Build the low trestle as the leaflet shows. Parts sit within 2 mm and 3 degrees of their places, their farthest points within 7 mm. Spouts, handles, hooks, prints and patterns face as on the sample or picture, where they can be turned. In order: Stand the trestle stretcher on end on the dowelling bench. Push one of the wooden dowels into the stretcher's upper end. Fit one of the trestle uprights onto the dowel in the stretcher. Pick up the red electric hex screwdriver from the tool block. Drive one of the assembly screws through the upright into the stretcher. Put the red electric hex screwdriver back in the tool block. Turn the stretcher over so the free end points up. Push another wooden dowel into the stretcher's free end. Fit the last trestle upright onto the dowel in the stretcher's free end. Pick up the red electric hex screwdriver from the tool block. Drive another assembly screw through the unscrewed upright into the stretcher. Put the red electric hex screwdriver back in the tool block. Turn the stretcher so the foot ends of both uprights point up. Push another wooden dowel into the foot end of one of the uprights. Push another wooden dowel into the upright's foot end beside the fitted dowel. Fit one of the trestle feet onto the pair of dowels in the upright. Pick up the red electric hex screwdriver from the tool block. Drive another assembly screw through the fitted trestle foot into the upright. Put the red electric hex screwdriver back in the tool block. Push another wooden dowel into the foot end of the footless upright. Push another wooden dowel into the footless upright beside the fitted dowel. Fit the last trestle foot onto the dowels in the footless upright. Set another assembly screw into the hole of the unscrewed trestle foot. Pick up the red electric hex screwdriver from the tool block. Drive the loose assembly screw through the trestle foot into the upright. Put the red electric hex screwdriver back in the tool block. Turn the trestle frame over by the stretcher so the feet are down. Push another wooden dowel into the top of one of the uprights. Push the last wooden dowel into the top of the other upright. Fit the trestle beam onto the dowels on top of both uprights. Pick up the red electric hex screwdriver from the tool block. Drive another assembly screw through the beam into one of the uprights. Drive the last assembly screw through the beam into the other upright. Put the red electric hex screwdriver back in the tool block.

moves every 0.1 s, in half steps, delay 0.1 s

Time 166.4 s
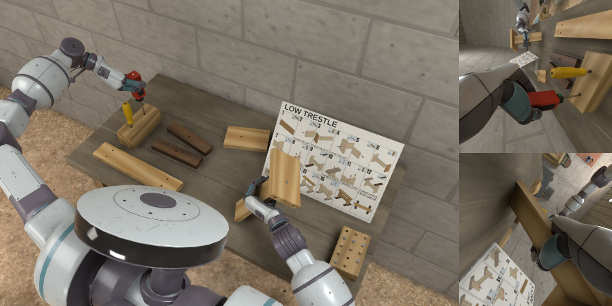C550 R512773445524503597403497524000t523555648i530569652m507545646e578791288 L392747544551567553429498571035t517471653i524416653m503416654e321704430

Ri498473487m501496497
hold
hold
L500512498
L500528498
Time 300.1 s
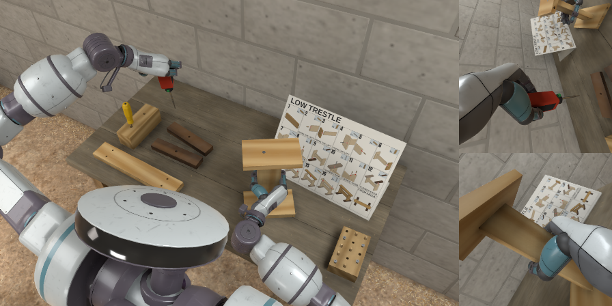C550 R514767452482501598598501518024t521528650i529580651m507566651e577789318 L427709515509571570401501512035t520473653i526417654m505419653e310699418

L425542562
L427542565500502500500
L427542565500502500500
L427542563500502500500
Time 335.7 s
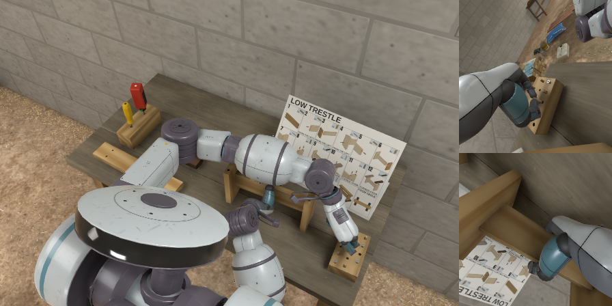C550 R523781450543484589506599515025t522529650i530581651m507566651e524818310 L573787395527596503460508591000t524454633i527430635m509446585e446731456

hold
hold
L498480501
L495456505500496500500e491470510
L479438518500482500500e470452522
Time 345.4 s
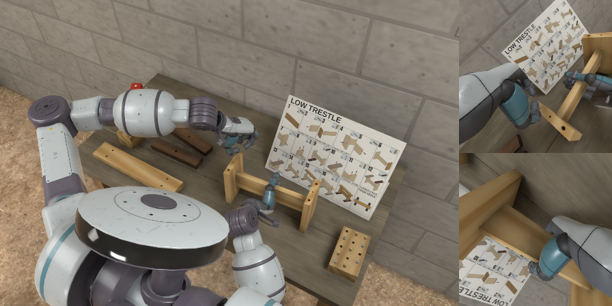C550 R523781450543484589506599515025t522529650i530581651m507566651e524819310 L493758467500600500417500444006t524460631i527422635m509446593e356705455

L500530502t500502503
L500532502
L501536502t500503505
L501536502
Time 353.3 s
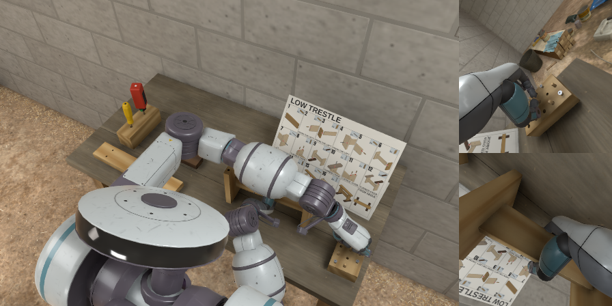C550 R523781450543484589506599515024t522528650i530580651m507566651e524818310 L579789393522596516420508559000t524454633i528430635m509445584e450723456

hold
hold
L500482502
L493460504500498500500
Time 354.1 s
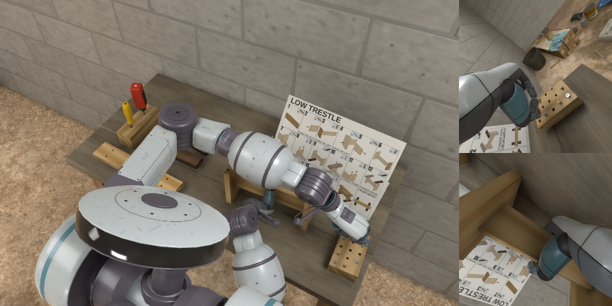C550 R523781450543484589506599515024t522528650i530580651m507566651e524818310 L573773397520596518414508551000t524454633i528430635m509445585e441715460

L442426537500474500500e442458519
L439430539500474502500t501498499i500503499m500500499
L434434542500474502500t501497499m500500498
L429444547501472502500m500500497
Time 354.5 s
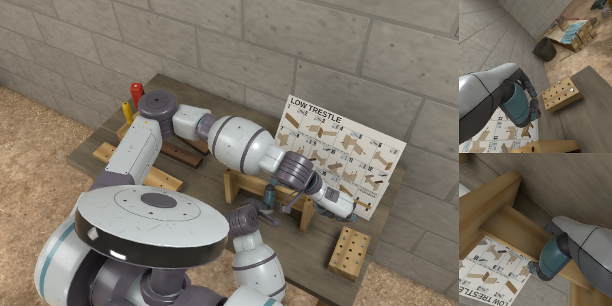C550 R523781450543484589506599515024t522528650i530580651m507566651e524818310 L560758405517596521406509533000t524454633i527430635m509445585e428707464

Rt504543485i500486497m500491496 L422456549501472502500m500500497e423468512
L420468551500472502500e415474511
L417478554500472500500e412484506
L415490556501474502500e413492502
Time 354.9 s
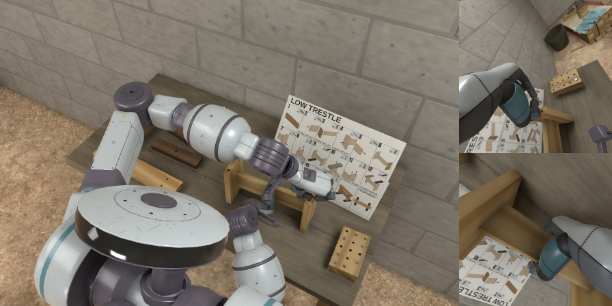C550 R523781450543484589506599515024t522529650i530580651m506566650e524818310 L542748416512596524401509513000t524454633i527430635m509445582e409702466

L413496555501474502500e412496497
Rm500493497 L415498556500474502500e404496496
L415500556500474502500e408498490
L414500558501474502500e409498486
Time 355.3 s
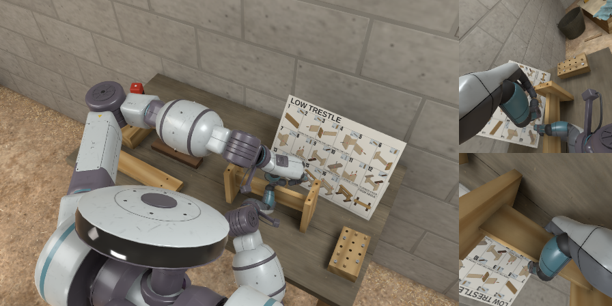C550 R523781450543484589506599515024t522529650i530580651m506566650e524818310 L523748428507596526401509493000t524454633i527430635m509445582e389702465

L415500556502474500500e408498482
L415502556500474502500e411502479
L415500556500474502500e411500475
L415498556500474502500e412496471
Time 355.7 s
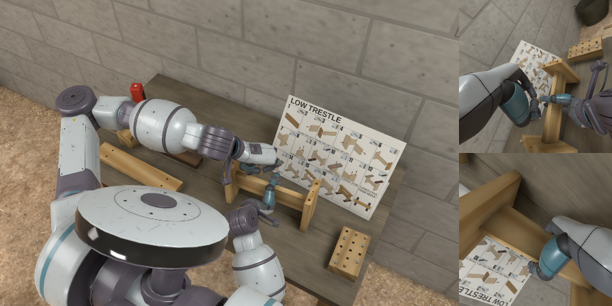C550 R523781450543484589506599515024t522529650i530580651m506566650e524818310 L504748441501596527404508474000t524454633i527430635m509445582e368702460

L415498556502474500500m500500501e418498466
L415500556502474500500t500498499i500502499m500500502e416500463
L418500552500476502500e427500462
L427504548500478502500m500500502e432504465
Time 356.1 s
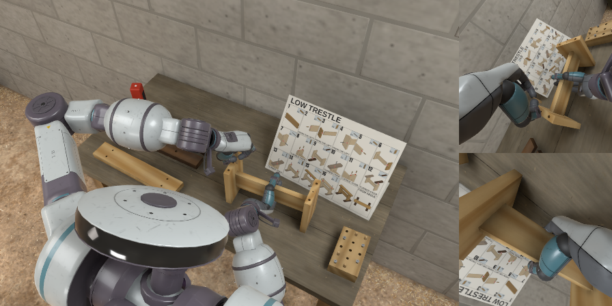C550 R523781450543484589506599515024t522529650i530580651m506566650e524818310 L485748453496596527411509456000t524454633i527430635m509445583e349702452

L453514532502484500500e456504477
R500500500 L478526513
Rt503543485m500493498 L497516503
L500508500500500502500
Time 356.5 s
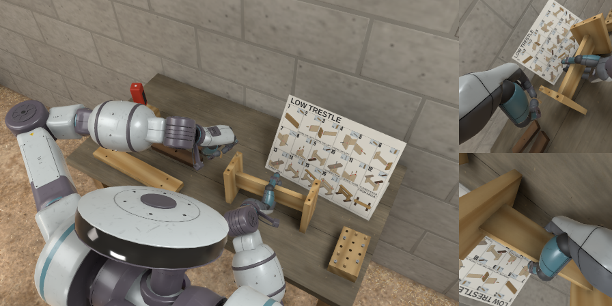C550 R523781450543484589506599515024t522529650i530581651m506566650e524819310 L476751459493596527415509448000t524454633i527430635m509445584e343703448

hold
hold
Lt501497499m500500501
Lt501496498i501504498m500500499
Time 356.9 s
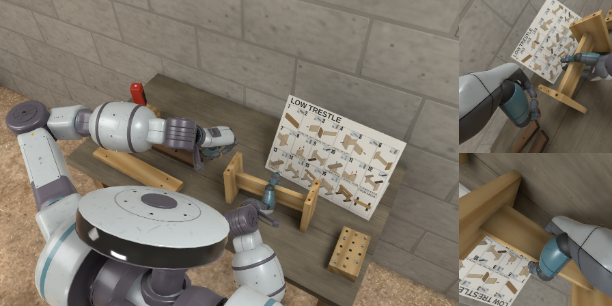C550 R523781450544484589506599515024t522529650i530581651m505566651e524819310 L476751459493596526415508448000t524454633i527430635m509445585e343703448

Lt501495498i501505498m500500497
Lm500500496
Lm500500497
Lm500499497
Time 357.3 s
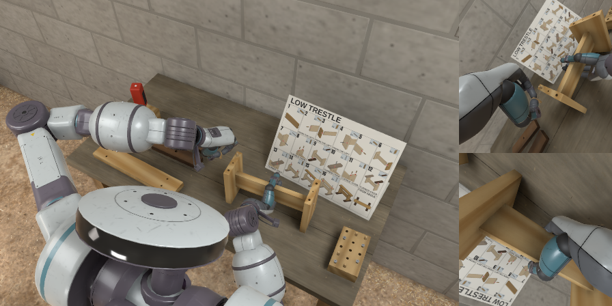C550 R523781450544484589506599515024t522529650i530581651m505566651e524819310 L476751459493596526415508448000t524454633i527431635m509445581e343703449

hold
hold
L509504488499500498500
L516506475
L520508468499500498500
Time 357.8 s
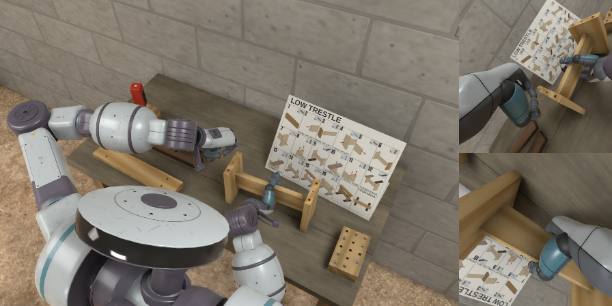C550 R523781450544484589506599515024t522529650i530581651m505566651e524819310 L478752456494596526415509447000t524454633i527431635m509444579e345704450

L520510468499500496500
L517514473
L512518482499500498500
L506518491
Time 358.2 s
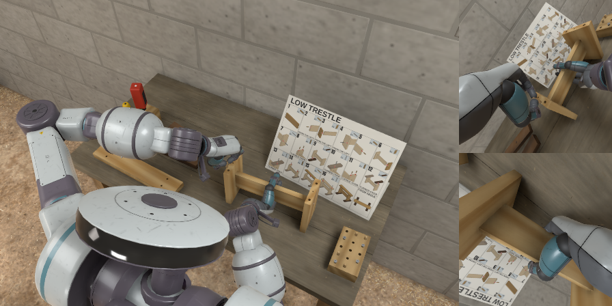C550 R523781450544484589506599515024t522529650i530581651m505566651e524819310 L482755450496597525416510447000t524454633i527431635m509444579e349706452

L502514499
hold
hold
hold
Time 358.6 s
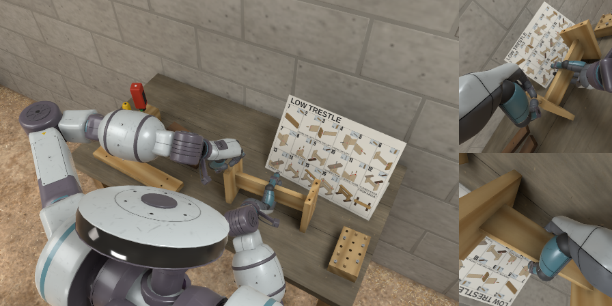C550 R523781450543484589506599515024t522529650i530581651m505566651e524819310 L482757450496597525416510447000t524454633i527431635m509444579e350707452

L500504500
L500506500
L500506500
hold
Lt501494497i501505497
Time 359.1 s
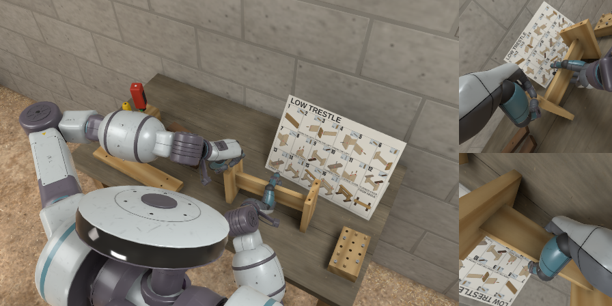C550 R523781450543484589506599515024t522529650i530581651m505566651e524819310 L482758450496597525416510447000t524454633i527431635m509444579e349707452

L500500500t501493497i501506497
Lt501494498i501505498
Lt501495498i500504498
hold
L500504500i501504498
L500508500
hold
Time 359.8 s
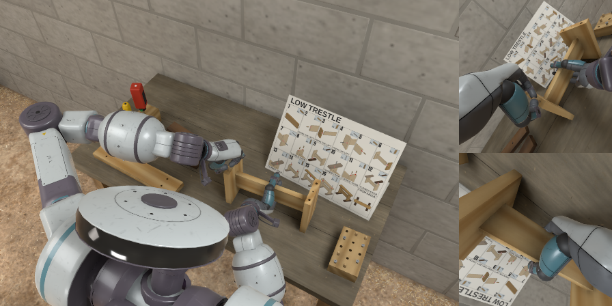C550 R523781450543484589506599515024t522529650i530581651m505566651e524819310 L482758450496597525416510447000t524454633i527431635m509444579e349708452

Lt502494497i501506497
Lt502493497
Rt502543485 Lt502492496i501508496
Lt502490496
Lt502489495i502509495
hold
L500504500
L500506500
hold
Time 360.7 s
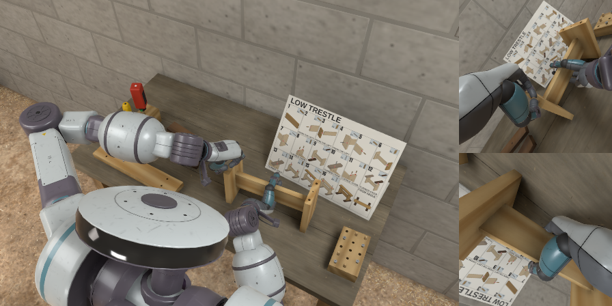C550 R523781450543484589506599515024t521529649i530581651m505566651e524819310 L482759450496597525416510447000t524453632i528431635m509444579e349708452

hold
hold
L502506500
hold
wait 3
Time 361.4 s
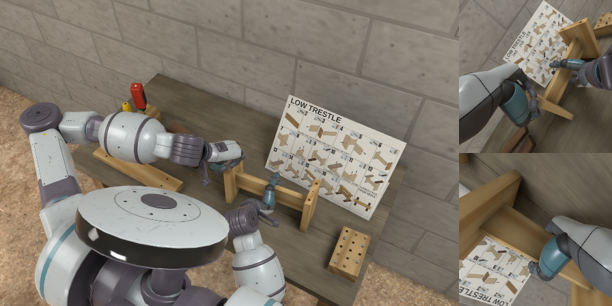C550 R523781450543484589506599515024t521529649i530581651m505566651e524819310 L482759450496597525416510447000t524453632i528431635m509444579e349708452

L500500500t501495498i500505498
L500498500t501500500i500501500
Lt500501500i500499500e502492500
L500498500
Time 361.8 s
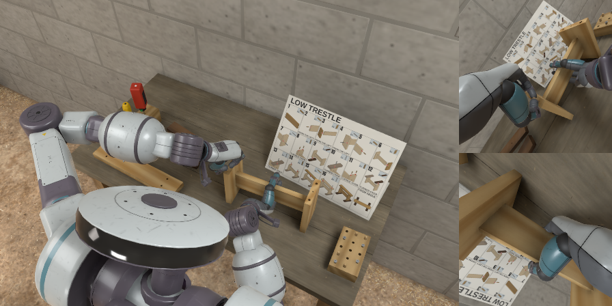C550 R523781450544484589506599515024t521529649i530581651m505566651e524819310 L482759450496597525416510447000t524455633i527430635m509444579e349707452

Lt500501499i500499499
L500498500
L500484500498500500500t500505500i500495500m500500501
L502472500t500507501i499493501m500501506
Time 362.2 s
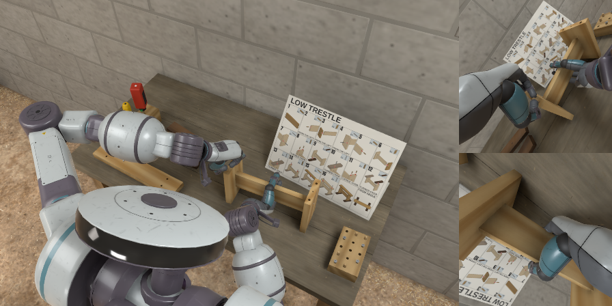C550 R523781450544484589506599515024t521529649i530581651m505566651e524819310 L482758450496597524416510447000t524456632i527429634m509444579e349706452

L503478503492500498500t500505501m500502509
L507490506486498499500m500502509
L507498506484498498500m500500507
L509500506486500499500m500499505
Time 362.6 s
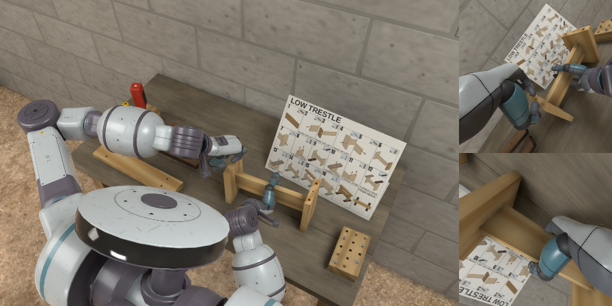C550 R523781450544484589506599515024t521529649i530581651m505566651e524819310 L483754451497598517416507446007t524462633i527423635m509447589e349705452

L509500506486500499500
L509500506484500496500
L509500506484500496500
L507502506486500499500
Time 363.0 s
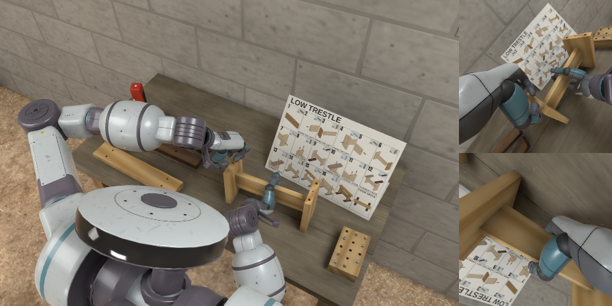C550 R523781450544484589506599515024t521529649i530581651m505566651e524819310 L485754451499600506416502446007t524462633i527422635m509445592e349705452

L505508503490500498500
L502514500
L498518500
L498520500e502500499
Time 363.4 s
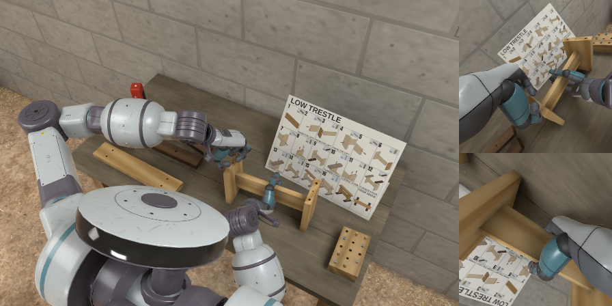C550 R523781450544484589506599515024t521529649i530581651m505566651e524819310 L486756452500600500416500446007t524462632i527422635m509445592e349706452

L500524500t501500501
L500526500t501500502
L500530500
L502532500
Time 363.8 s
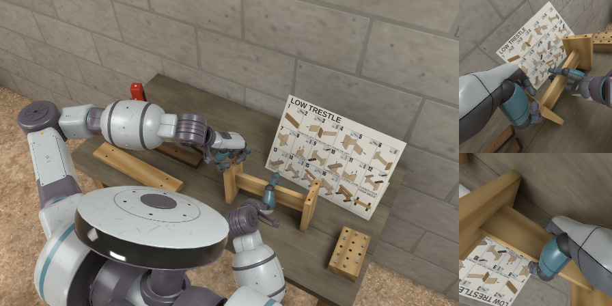C550 R523781450544484589506599515024t521529649i530581651m505567651e524818310 L486759451500600500416500446006t523461631i527422635m509445592e349707452

L502534500t502501504
L501538502
Rt503543485m501491497 L501538502
Lt503502507
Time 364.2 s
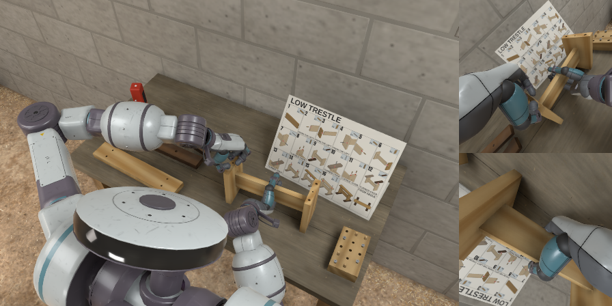C550 R523781450543484589506599515024t521529649i530581651m506567651e524818310 L485759451500600500416500446005t523460629i527422635m509445592e349707452

hold
L503536505500498500500t504503508
Lt504503509
Lt504504510
L503538503t504504510
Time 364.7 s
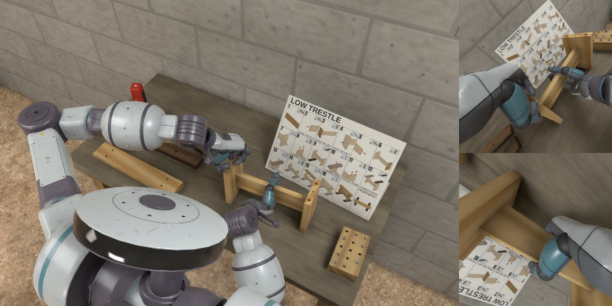C550 R523781450543484589506599515024t521529649i530581651m506567651e524818310 L485759451499600500416499445005t523460630i527422635m509445592e349707452

L503542503t504505510
L503548503
L501550502
L501554502t505506510
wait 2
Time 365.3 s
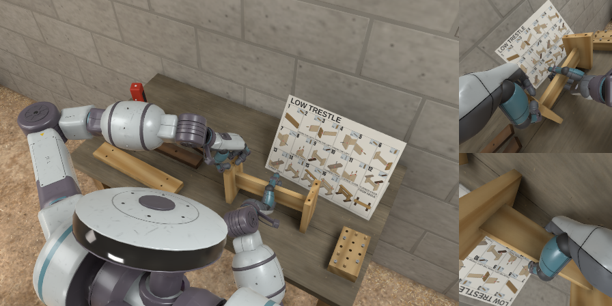C550 R523781450543484589506599515024t521529649i530581651m506567651e524818310 L485759451499600499416499445005t523459631i527422635m509445592e349707452

hold
L503538503t506508510
L503518503
L503496503
L502476500t505508506e496486499
L500466498t503506503
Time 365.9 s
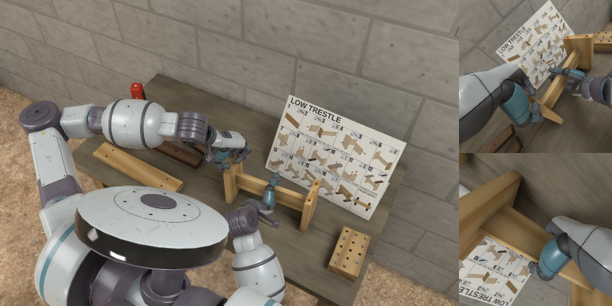C550 R523781450544484589506599515024t521529649i530581651m506567651e524819310 L486756452499600499416499445011t528465640i527422635m509445592e350705452

L499464498t498500498
L499480498t496495494
Lt496495494
Lt497496496
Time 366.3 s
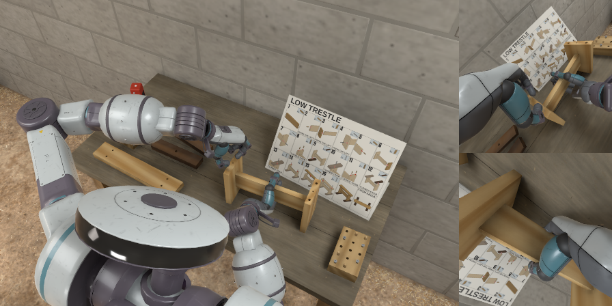C550 R523781450544484589506599515024t521529649i530581651m506567651e524819310 L486751451500600500416500445008t526463635i527422635m509445592e350704452

Rt504543485i499486498m501490496
L500500500
hold
Ri499483496 Lt500504505i499494507m499500506
Lt500518515i499478517m499498525
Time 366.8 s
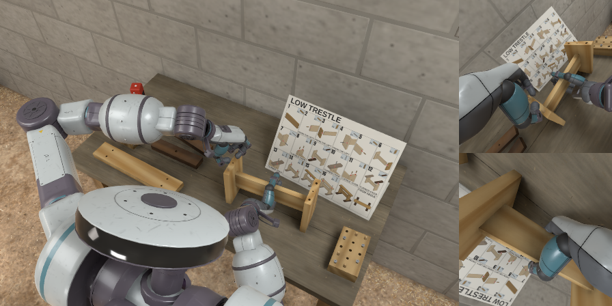C550 R523781450543484589506599515025t521529649i530583652m506567651e524819310 L486751452500600500416500445007t524461634i526422636m509445593e350704452

Lt501537519i501460518m497473550
Lt501541513i503461510m497434552
Lt499532504i505472501m499437533
Lt497516499m500454509
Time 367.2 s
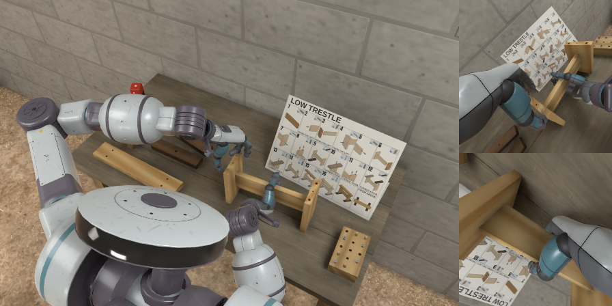C550 R523781450543484589506599515024t521529649i529582651m506566651e524818310 L486751452500600500416500445092t525502654i527377655m505402652e350704452

Lt497508498m501480500
hold
hold
L490498514t499498501i500502501m500502500
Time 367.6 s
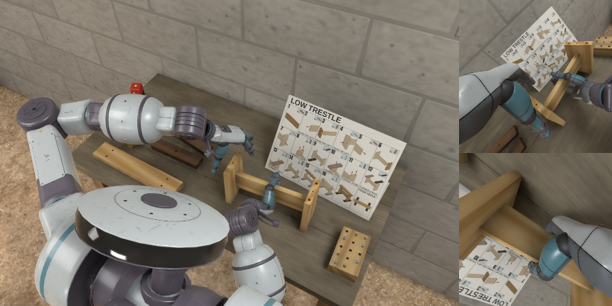C550 R523781450543484589506599515024t521529649i529582651m506566651e524818310 L486751452500600500416500445119t522514652i530371654m506371654e350704452

L478494534500498500500t500494501i500505501m500506500
L464492555500494500500t500491501i500509500m500509500
L455492569500492500500t500489501i500510500m500511500
L450492579500492500500t500489501i500510500m500511500e455494473
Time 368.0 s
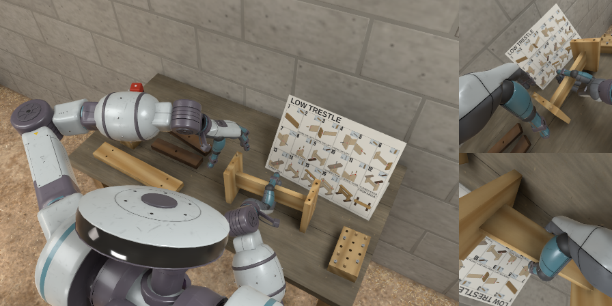C550 R523781450543484589506599515024t521529649i529582651m506566651e524818310 L480749460500600500418500443108t522508653i530380655m506378654e343704448

L447494582500492500500i500509500m500511500e457494473
Re504498499 L447496584500492500500i500510500m500511500e463496475
L447498584500492500500t499499498i500510500m500511500
L446498586502490500500t499495499i500505500m499505500
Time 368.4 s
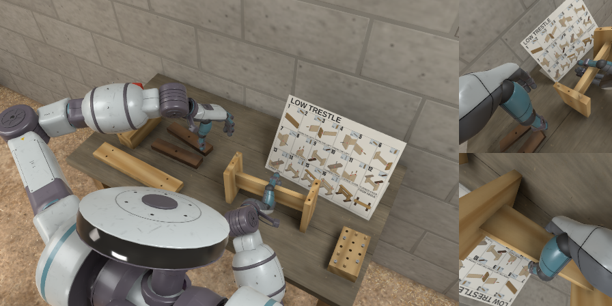C550 R523780450543484589506599515024t521529649i529581651m506566651e525818310 L469748478500600500421500438085t522498654i530392655m506392654e335703443

L445504583502490500500t500492499i500505500m499505500
L447502584500492500500t500490500
L447508582500492500500t500498500i500503500
L448522580502490500500t500493500i500507499m500504499e484500488
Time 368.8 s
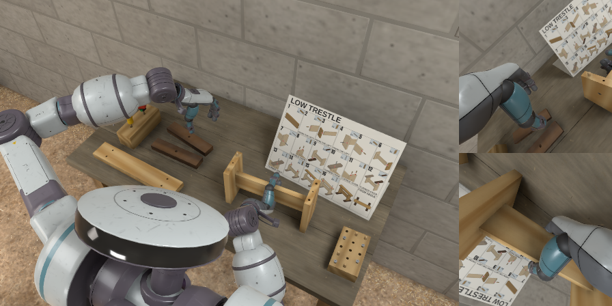C550 R523781450543484589506599515024t521529649i529581651m506566651e524818310 L456749499500600499426499433069t521488653i530398655m505399654e330704439

L451536575502490500500t500498500i500501500m501500500
L457554566502490500500t500496500i500501500m501500500
L463570559502490500500t500499500i500497500m500498500
L467580552502492500500i500498500m500499500
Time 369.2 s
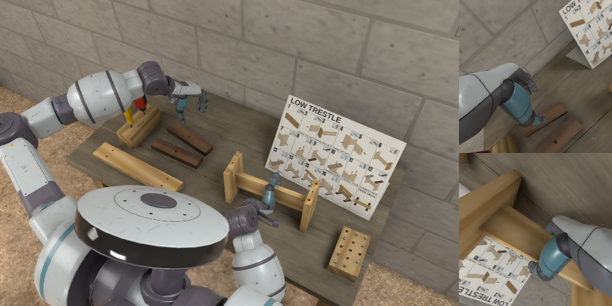C550 R523781450544484589506599515024t521529649i529581651m506566651e524818310 L447758512500600499431499428064t521485653i530401654m506400654e329706438

L471584544502492500500
L480584532t500501500e505516503
L487580520500496500500e505514503
L494564509e505514503
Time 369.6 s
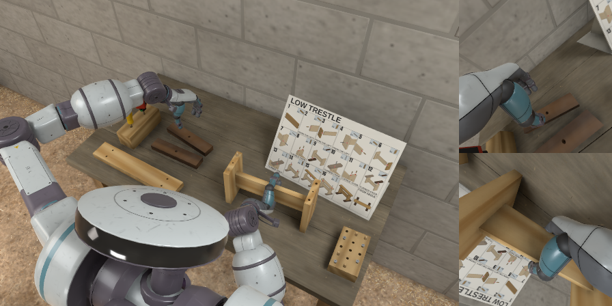C550 R523781450543484589506599515024t521529649i529581651m506566651e524818310 L441776521499600499434499425065t521485653i530399654m506399654e330710439

L498546501e500508500
L500520498502500499500
L500506498
hold
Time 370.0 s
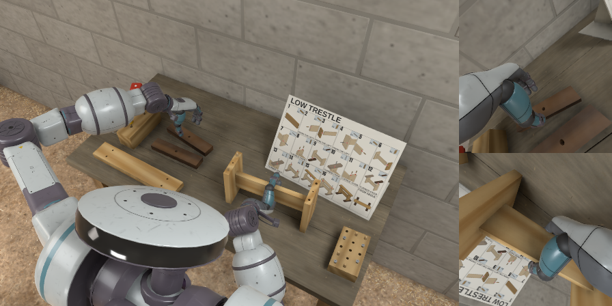C550 R523781450543484589506599514024t521529649i529581651m506566651e524818310 L441784522500600500435500424066t521485653i530399654m506399654e330711439

hold
hold
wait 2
L500518502
L500536502
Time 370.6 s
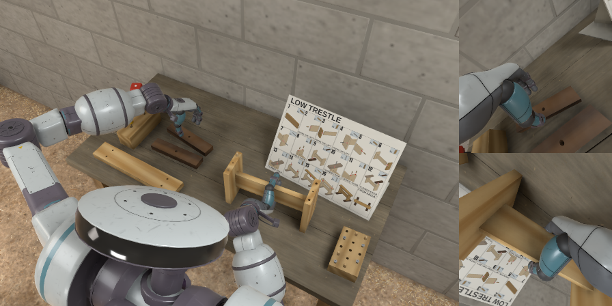C550 R523781450543484589506599515024t521529649i529581651m506566651e524818310 L441786522500600500435500424066t521485653i530399654m506399654e331711439

L500550502500498500500
L499554504
L498550501
L500540500
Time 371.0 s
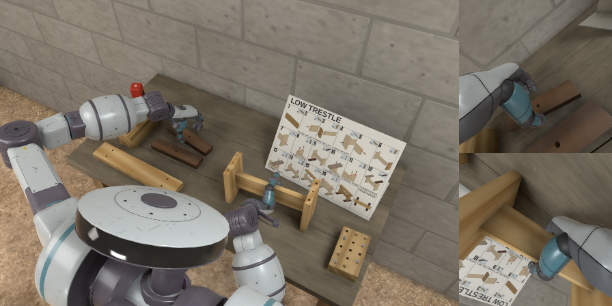C550 R523781450543484589506599514024t521529649i529581651m506566651e524818310 L441798523500600500436500423066t521485653i530399654m506399654e332715440

L500528498
L500518500
L500508500
L498508500t500499500
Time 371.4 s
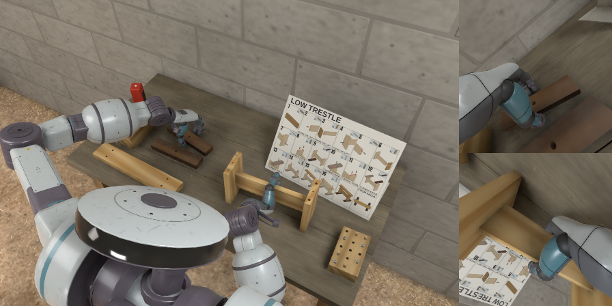C550 R523781450543484589506599515024t521529649i529581651m506566651e524818310 L441800523500600500436500423066t521486653i530399654m506399654e333716440

L498508500
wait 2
L498502500
Rt502543486m501491497 L498498500t500498500i500502500m500501500
L498498500t500495500i500505500m500505500
L497498497i500505500
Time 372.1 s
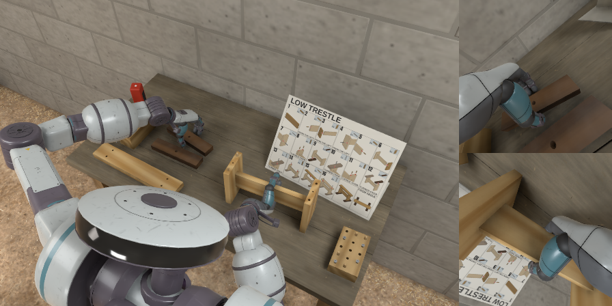C550 R523781450543484589506599515025t521529650i529581651m507567651e524818310 L441800523500600500436500423062t521484653i530401654m506400654e333716440

L497498495t500495500i500505500m500505500
L497498495t500496500i500505500m500504500
L497500495t500496500i500505500m500504500
L497500497t500496500i500505500m500504500
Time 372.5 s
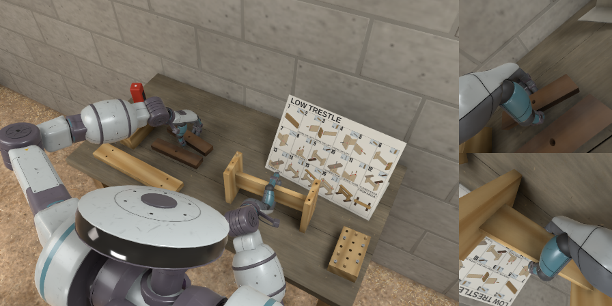C550 R523781450543484589506599515025t521529650i529581651m507567651e524818310 L440800522500600500436500423051t521478653i530407655m506407654e332716439

Lt500496500i500505500m500504500
Lt500496500i500505500m500504500
Lt500501500i500499500m500504500
Lt500492499i500505499m500502500
Lt502471493i500518495m500507497
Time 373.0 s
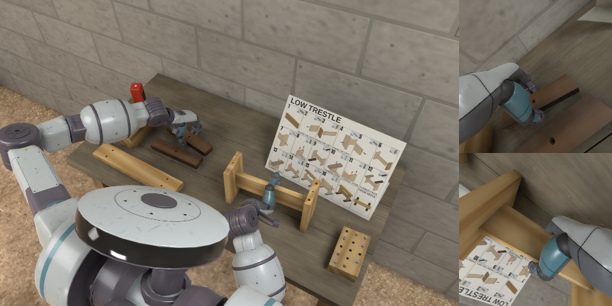C550 R523781450543484589506599515025t521529650i529581651m507567651e524818310 L440800521500600500436500424045t521476653i530411655m506411654e331716439

Lt505453484i500530491m500514495
L500496500t506449480i499533488m500517494
L500480498t506449480i499534488m500518494
L500458498i499535488e493482496
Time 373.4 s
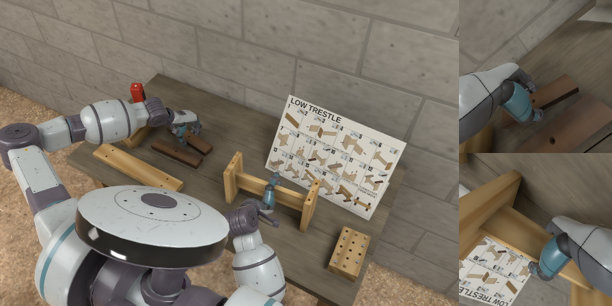C550 R523781450543484589506599515025t521529650i529581651m507567651e524818310 L440798521500600500436500424041t521473653i529412654m505411654e331715439

L508434492500506500500e493478496
L519418480500514500500e493476496
L534424461500524500500
L545434449500532502500
